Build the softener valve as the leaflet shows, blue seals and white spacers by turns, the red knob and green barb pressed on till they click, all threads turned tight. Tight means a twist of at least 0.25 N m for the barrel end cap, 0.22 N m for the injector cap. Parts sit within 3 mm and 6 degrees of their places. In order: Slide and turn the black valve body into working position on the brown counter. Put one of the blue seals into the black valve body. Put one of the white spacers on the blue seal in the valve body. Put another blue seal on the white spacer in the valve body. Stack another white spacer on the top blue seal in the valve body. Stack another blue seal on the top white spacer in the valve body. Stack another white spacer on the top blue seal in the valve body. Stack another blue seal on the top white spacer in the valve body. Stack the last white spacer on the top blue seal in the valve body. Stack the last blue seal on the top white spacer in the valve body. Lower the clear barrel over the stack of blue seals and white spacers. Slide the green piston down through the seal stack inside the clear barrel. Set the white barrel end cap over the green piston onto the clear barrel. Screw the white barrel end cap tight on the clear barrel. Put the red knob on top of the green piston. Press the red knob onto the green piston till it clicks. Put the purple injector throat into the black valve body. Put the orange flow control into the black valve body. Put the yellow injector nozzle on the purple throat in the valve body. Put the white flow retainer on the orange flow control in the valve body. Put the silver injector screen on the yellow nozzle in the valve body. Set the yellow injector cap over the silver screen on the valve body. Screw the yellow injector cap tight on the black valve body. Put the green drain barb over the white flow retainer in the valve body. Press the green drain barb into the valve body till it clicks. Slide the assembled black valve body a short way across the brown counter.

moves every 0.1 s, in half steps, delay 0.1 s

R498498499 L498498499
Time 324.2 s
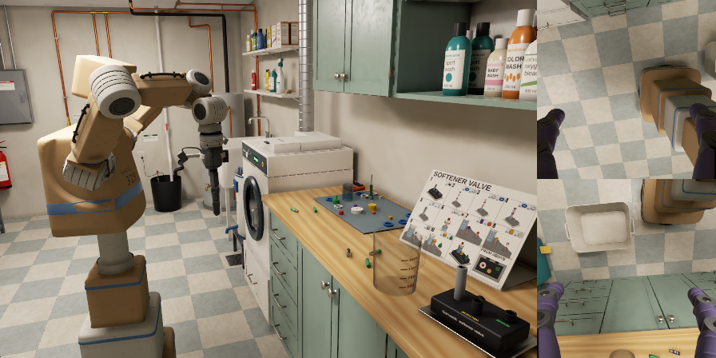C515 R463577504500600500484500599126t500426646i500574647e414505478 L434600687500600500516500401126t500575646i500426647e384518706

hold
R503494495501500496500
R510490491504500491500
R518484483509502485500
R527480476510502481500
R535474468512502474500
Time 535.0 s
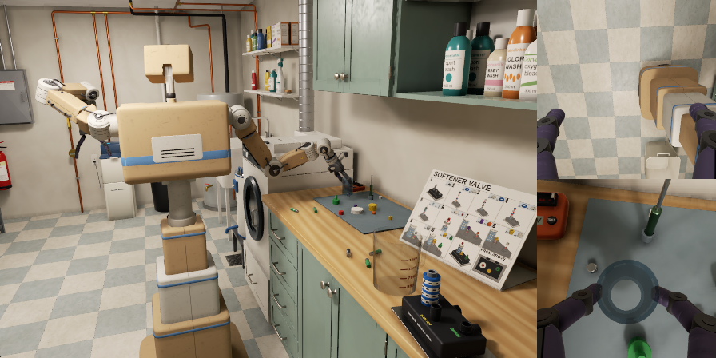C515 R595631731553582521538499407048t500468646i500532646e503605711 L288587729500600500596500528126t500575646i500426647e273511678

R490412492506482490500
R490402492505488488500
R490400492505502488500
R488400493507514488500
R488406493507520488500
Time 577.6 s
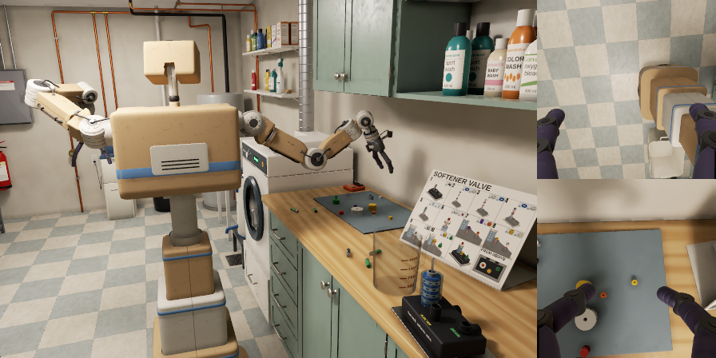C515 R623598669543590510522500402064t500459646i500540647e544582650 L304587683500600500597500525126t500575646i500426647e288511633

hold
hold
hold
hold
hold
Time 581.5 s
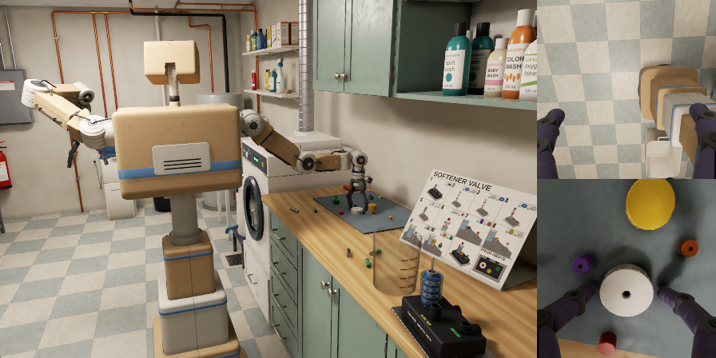C515 R598650686500600500549500413064t500459646i500540647e535589664 L302587680500600500596500528126t500575646i500426647e287511629

R498496499t500505500i500495500
hold
Rt500505500i500495500
Rt500505500i500495500
Rt500505500i500495500
Rt500505500i500495500
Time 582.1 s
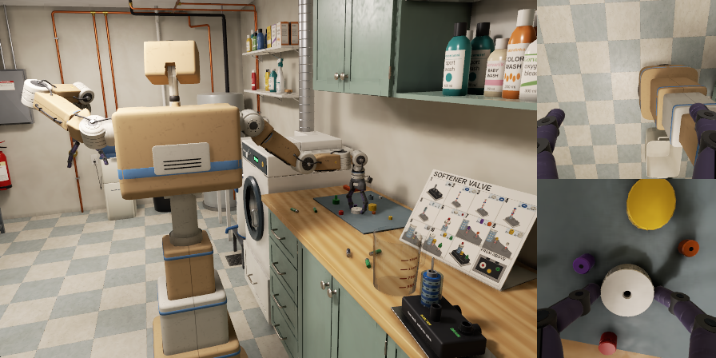C515 R598650686500600500549500413052t500466646i500534647e535589664 L303587680500600500596500528126t500575646i500426647e287511629

Rt500501500i500499500
Rt500504499i500494499
Rt500507498i500489498
Rt500510498i500486497
R499494498t500509498i500486497
R499490498t500510498i500485497
R499482496
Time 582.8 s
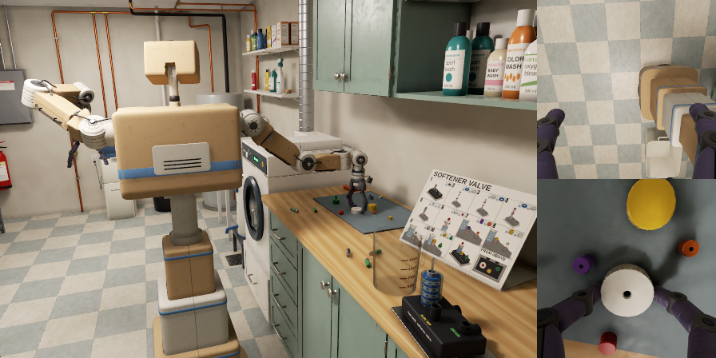C515 R598650686500600500549500413047t500468646i500532647e535589664 L303587680500600500596500528126t500575646i500426647e287511629

R497474497501500498500
R497466497503500495500
R497458497504500493500
R497448497507500488500
R497432497511500480500
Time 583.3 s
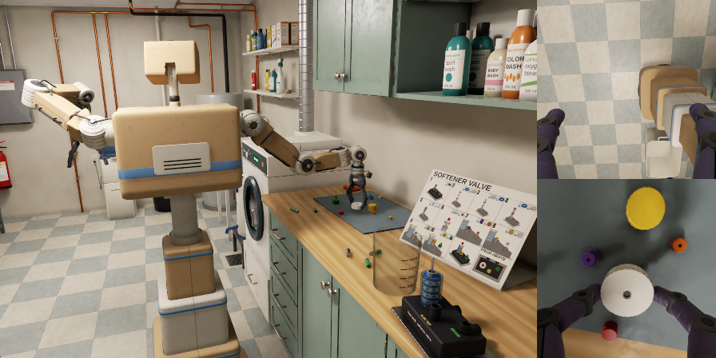C515 R598643686503600502549500413047t500468646i500532647e534591663 L302587680500600500596500528126t500575646i500426647e287511629

R495422495514500476500
R492412494517500471500
R492410494519500468500
R495412495519500468500
R497414495519500468500
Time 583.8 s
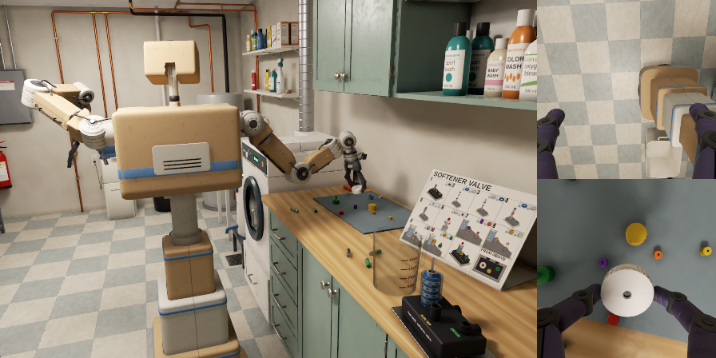C515 R598623686527595515549500413047t500468646i500532647e528599656 L302587680500600500596500528126t500575646i500426647e287511629

R497418495519500468500e481516499
R495434495516500473500
R497454497510500483500
R499470496506500490500
R499486498503500495500
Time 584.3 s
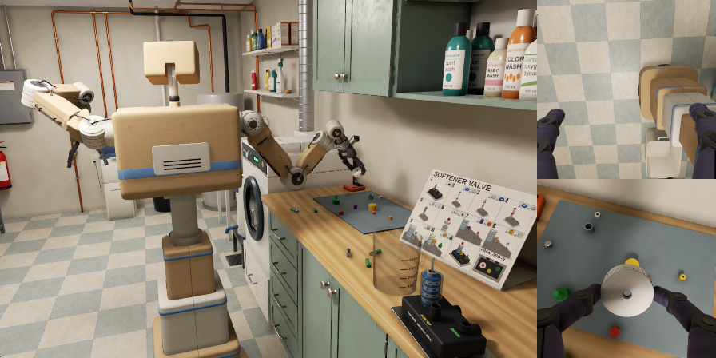C515 R597604685549582528550500413047t500468646i500532647e524602654 L302588680500600500596500528126t500575646i500426647e287511629

R499496498
hold
hold
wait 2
B500499496
B500497487
